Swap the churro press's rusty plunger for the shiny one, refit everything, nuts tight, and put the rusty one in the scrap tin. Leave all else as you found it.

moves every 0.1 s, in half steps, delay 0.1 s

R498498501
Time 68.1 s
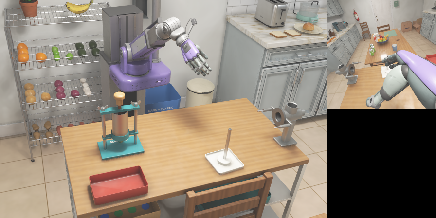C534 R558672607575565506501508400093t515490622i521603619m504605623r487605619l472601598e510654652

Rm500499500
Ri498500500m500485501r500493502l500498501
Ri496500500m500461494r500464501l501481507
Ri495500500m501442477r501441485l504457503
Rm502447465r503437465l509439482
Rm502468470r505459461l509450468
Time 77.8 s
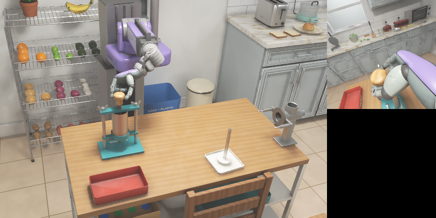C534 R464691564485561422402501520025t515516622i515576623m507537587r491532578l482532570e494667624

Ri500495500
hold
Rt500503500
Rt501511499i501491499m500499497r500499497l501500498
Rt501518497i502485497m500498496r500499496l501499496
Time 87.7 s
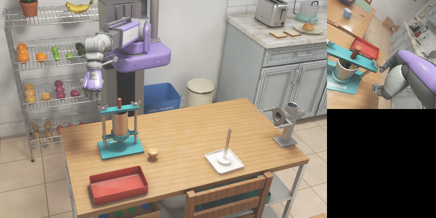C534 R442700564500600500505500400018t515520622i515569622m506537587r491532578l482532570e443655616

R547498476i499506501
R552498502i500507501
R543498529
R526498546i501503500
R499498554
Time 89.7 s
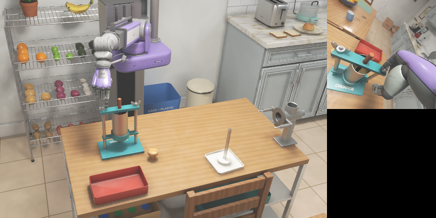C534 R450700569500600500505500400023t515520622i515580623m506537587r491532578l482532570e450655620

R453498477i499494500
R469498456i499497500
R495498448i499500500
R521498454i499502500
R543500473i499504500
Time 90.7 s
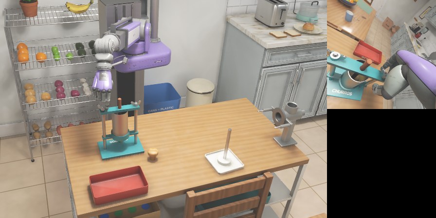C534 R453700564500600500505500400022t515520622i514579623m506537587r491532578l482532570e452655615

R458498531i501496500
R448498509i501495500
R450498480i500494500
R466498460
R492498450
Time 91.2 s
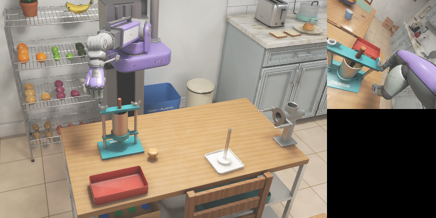C534 R443699567500600500505500400019t515520622i516572623m506537587r491532578l482532570e445655619

R518500452i499502500
R540500470i499502500
R549498494i500502500
R542498521
R524498536
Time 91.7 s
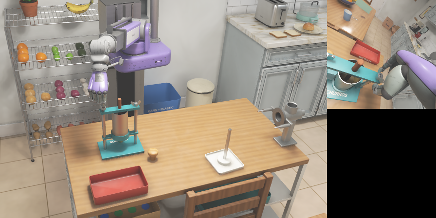C534 R450699560500600500505500400020t515520622i515574623m506537587r491532578l482532570e448655611

R508500516
R497502486
R482504468
R472506472
R477504485
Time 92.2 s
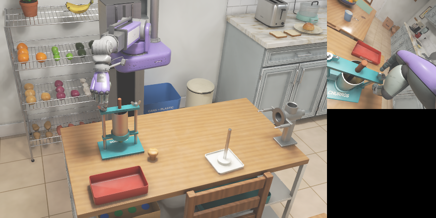C534 R450700559500600500505500400020t515520622i515575623m506537587r491532578l482532570e450655612

hold
R498498501
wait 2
Rt500503500i500498500
Rt500505500i500497500
Ri500497500
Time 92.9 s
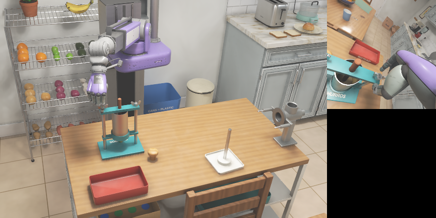C534 R448701558500600500505500400019t515521622i515574623m506537587r491532578l482532570e448656609

Rt500504500i500497500
Rt500504500i500497500
hold
Rt500504500i500497500
Rt500504500i500497500
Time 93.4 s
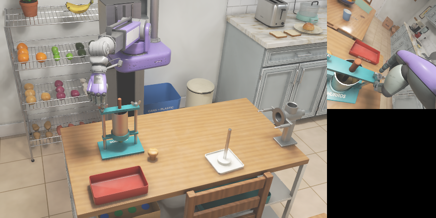C534 R448701558500600500505500400011t515527622i516569623m506537587r491532578l482532570e448656609

Ri500497500
Rt500504500i500496499
Rt499504500i500495499
hold
Rt500504500i500501500
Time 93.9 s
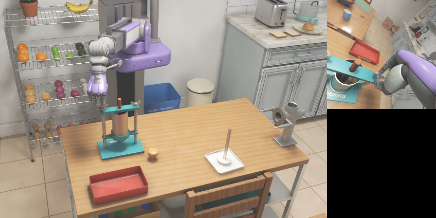C534 R448701558500600500505500400002t515533622i516564622m506537587r491532578l482532570e448656609

Rt500500499i499506501
Rt501504498i500501500m500499498r500499499l501500500
Rt501508497i501495499m500498496r500499496l501500497
Rt501511496i501490498m500498496l502499496
Rm500498496r501499496
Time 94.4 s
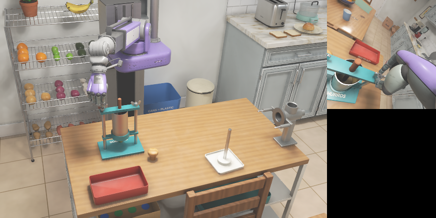C534 R448701558500600500505500400000t515535621i516564622m506536585r491531577l482532569e448656609

Ri501494499m500498496r500499496l502500496
R500488500m500498496r500499496l501499496
R500468500m501499496r500499496
R489462506i501493499m501499496r500499496l501499496
R470476518500502500500t502509497m500499496r500499496
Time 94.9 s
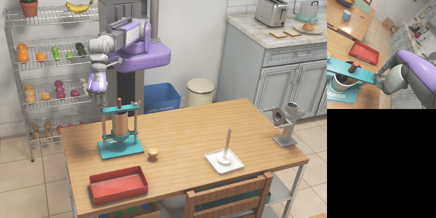C534 R448697558500600500505500400000t515536620i516564622m507533579r492529572l483530563e448653609

R444508534500504500500i501491498m500499496r500499496l501500497
R421542547500506500500t501511497i501489497m500499496r500499496
R410572555500506500500t501511497m500499496r500500496l500501498
R408592556500508500500
R415604551500510500500m500500497r500500497l500501499
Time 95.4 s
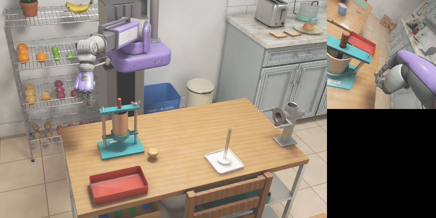C534 R431705567500600500501500400000t515537621i516563622m507532573r492528567l483530558e437658617

R421614547500512500500
R432622541501512502500m500501498r500500497
R444630534501510502500
R460630524501508502500
R474628516500506500500
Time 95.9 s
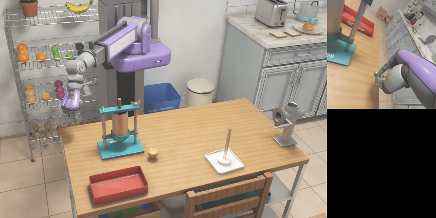C534 R415732576501600500493500400000t515537621i516564622m507533571r492528565l483531557e424681627

R485610510500506500500
R494584507
R499550503
R503522501
Rt502510497i501491499
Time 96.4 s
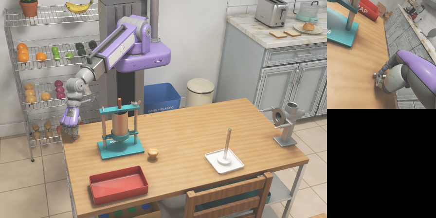C534 R411757579501600500489500401000t515537621i516563622m507533571r492528565l483531557e421701629

Rt502511496i501489498
hold
hold
Rt501508498i501493499
Rt500502500i500498500r500500499
Rt500500499i500501500r500500501
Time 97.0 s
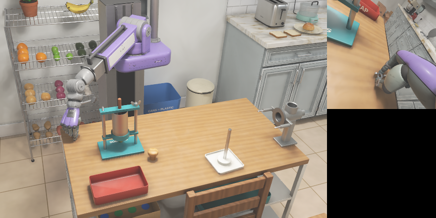C534 R411757579501600500489500401000t515537621i516563622m507533571r492528565l483531557e421702629

R500500500t500499499i500501500r499500500
Ri500501500r500500499
Rt500499500i500501500r500500499
Rt500497500i499504500
Rt500490500i499508500m500500503r500500503l500500502
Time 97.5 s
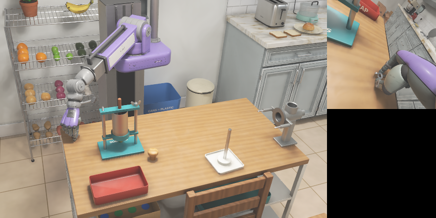C534 R411757579501600500489500401000t515535621i515565623m507533571r492528565l483531557e421702629

Rt501487501i500507500m500501510r500500505l500500509
Rt500491501i500503500m500501507r499502509l500500506
Rt500496501i500499500m499502510l499501509
Rm499502507r499501504l500501506
Rm499502507r500501503l500501506
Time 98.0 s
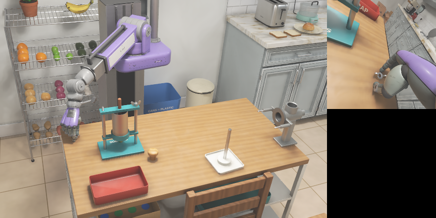C534 R411757579501600500489500401013t515525622i515572623m507534579r492530573l483531564e421702629

Rt500499500m500501503r500501503
Rm500501503
Rl500501502
hold
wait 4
R502472499t500494501i500504500
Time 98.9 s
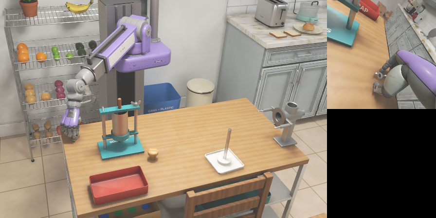C534 R411757579501600500489500401014t515525622i515571623m506536587r491531578l482532570e421702629

R503440501498498501500t500493501
R509402501498496501500t500495500i500504500
R517380500500494500500t500499499
R528368496500490500500
R541370495500488500500t500501500
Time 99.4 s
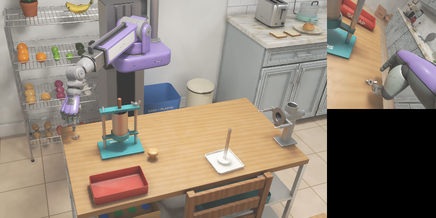C534 R414737578500600500492500400021t515519622i515575623m506536587r491531578l482532570e423689629

R555374494500486500500
R569380491500486500500
R581388489500486500500
R591394487501484497500
R599402486501484497500
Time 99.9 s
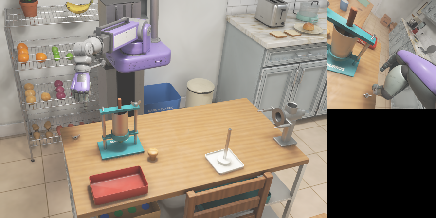C534 R429708576499600499503500400021t515520622i515575623m506536587r491531578l482532570e432664628

R606412486499484498500
R614424485500484500500
R622434484499484498500
R628450482499486498500
R628466484499488498500
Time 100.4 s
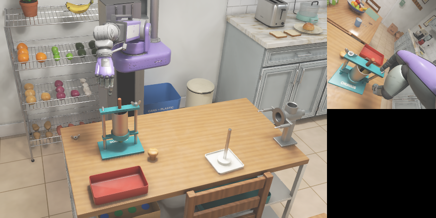C534 R457688573499600499517500401021t515520622i515575623m506536587r491531578l482532570e451647624

R618494485501490497500
R596520487501492497500
R563544491499494498500
R533550496
R509536501500498500500
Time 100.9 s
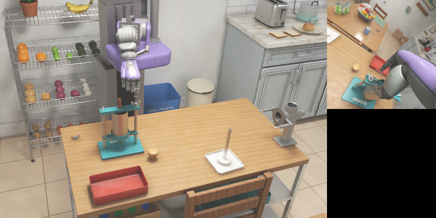C534 R481691570500600500524500403021t515520622i515575623m506536587r491531578l482532570e470647620

R502514499
R498502501
hold
hold
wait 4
R482500526
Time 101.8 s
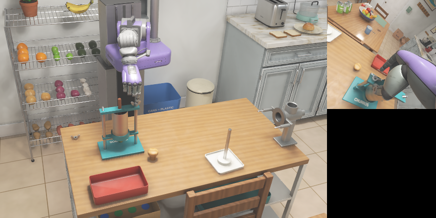C534 R481695570500600500524500403021t515520622i515575623m506536587r491531578l482532570e471651620

R470506550499500498500
R468524552
R479538529
R483532494
R487512466
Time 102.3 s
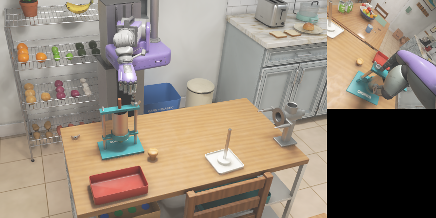C534 R476699578501600499524499403021t515520622i515575623m506536587r491531578l482532570e466655628

R505500456
R528498460
R546498480
R553498504i500504500
R542498531
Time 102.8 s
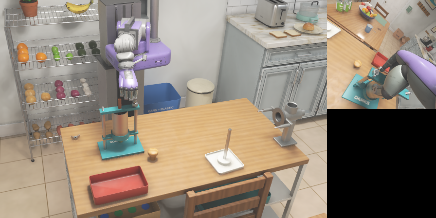C534 R479700570500600500524500403020t515520622i515573623m506536587r491531578l482532570e469656620

R523498549
R492498552
R469498544500498500500
R453498522i500496501
R446498499i500495501
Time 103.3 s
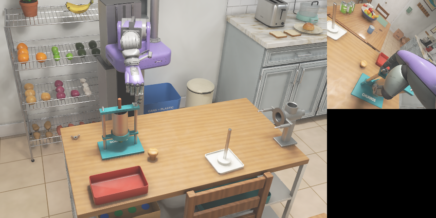C534 R483700578500600499524499403023t515520622i515580623m506536587r491531578l482532570e471656630

R456500469i499494500
R473500452i499496500
R504498447
R529498457i499502500
R548498480i499505500
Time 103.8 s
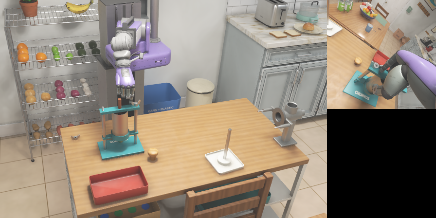C534 R475700573500600500525500403018t515520622i516570623m506536587r491531578l482532570e465656623

R552498506i499506500
R542498531i499506500
R523498549
R494498552i500501499
R470498545i501499499
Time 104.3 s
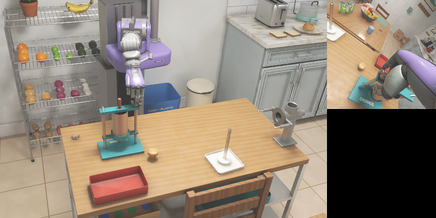C534 R485700574500600500525500403022t515520622i514577623m506536587r491531578l482532570e473656625

R453500522
R446500499i501496499
R455500470i500495499
R473498452
R504498447
